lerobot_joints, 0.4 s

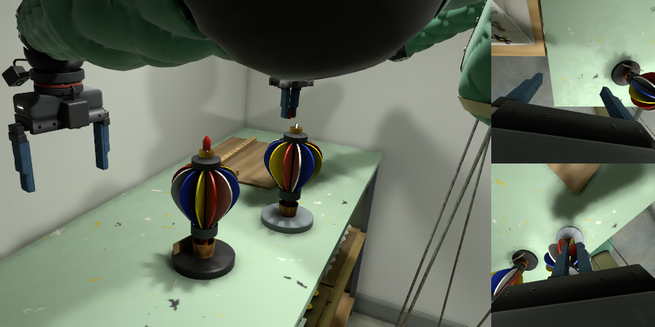R joints 60 34 -79 120 64 -96 104, 584 -20 273, 1 0 -100, -36 -93 0, 15. L joints -3 80 -9 111 76 -82 23, 579 620 291, 0 0 -100, 0 -100 0, 110. Torso joints 928. Base. Camera 14 948 547, 55 -76 -35, -80 -60 6
{"right_j1.pos": 59.7, "right_j2.pos": 33.8, "right_j3.pos": -79.4, "right_j4.pos": 120.5, "right_j5.pos": 64.1, "right_j6.pos": -96.3, "right_j7.pos": 103.8, "right_grip.pos": 14, "left_j1.pos": -3.0, "left_j2.pos": 80.2, "left_j3.pos": -8.9, "left_j4.pos": 111.4, "left_j5.pos": 76.4, "left_j6.pos": -82.5, "left_j7.pos": 22.6, "left_grip.pos": 100, "t1.pos": 927.8, "forward.pos": 0.0, "left.pos": 0.0, "turn_left.pos": 0.0}

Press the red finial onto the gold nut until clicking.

{"right_j1.pos": 60.1, "right_j2.pos": 28.8, "right_j3.pos": -79.6, "right_j4.pos": 124.2, "right_j5.pos": 65.1, "right_j6.pos": -100.3, "right_j7.pos": 111.6, "right_grip.pos": 0, "left_j1.pos": -2.9, "left_j2.pos": 80.3, "left_j3.pos": -8.9, "left_j4.pos": 111.6, "left_j5.pos": 76.4, "left_j6.pos": -82.6, "left_j7.pos": 22.7, "left_grip.pos": 100, "t1.pos": 926.4, "forward.pos": 0.0, "left.pos": 0.0, "turn_left.pos": 0.0}
